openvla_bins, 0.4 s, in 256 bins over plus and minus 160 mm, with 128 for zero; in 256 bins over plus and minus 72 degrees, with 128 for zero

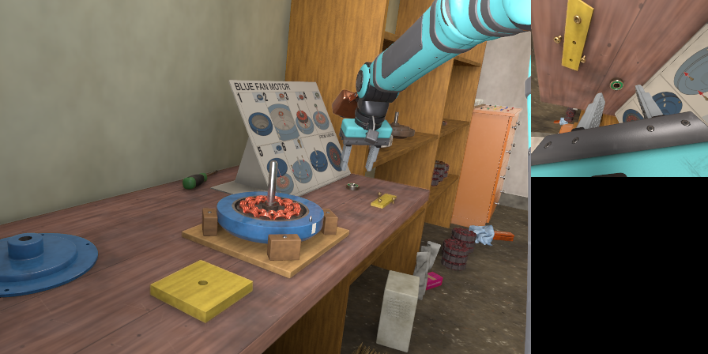R 231 -30 1049, -9 80 59, -99 -1 -13, 55. Camera 297, 7 -96 -26

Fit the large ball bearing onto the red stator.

129 129 131 127 131 130 128
